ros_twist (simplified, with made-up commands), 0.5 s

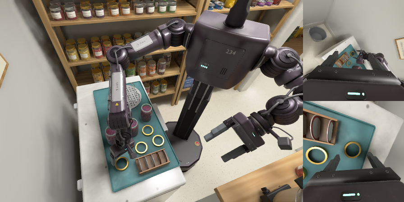R 578 -243 934, 21 0 -98, 90 -38 20, 88. L 499 98 1279, 58 -52 -63, -1 -78 63, 95. Base. Camera 778 -31 1729, -59 -24 -77, -45 89 7

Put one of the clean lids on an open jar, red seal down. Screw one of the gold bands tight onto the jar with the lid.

right_twist: {linear: {x: 0.000, y: -0.002, z: -0.004}, angular: {x: -0.01, y: 0.01, z: 0.01}}
right_gripper: {position: 0.088}
left_twist: {linear: {x: -0.051, y: -0.106, z: -0.246}, angular: {x: -0.62, y: 1.34, z: 1.15}}
left_gripper: {position: 0.087}
cmd_vel: {linear: {x: 0.000, y: 0.000}, angular: {z: 0.000}}
